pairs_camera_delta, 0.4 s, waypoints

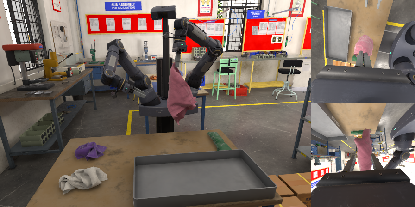R -74 -52 1178, 87 43 23, -9 -32 94, 48. L 121 -223 1152, -10 98 17, -18 -19 97, 2. Base. Camera 665, -3 -95 -32

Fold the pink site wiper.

R: position x=+0 y=+1 z=+0 grip=+2 | L: position x=+0 y=+0 z=+0 rotation rx=-0.1 ry=+0.1 rz=+0.0 grip=-2 | base forward=+0 left=+0 turn_left=+0.0
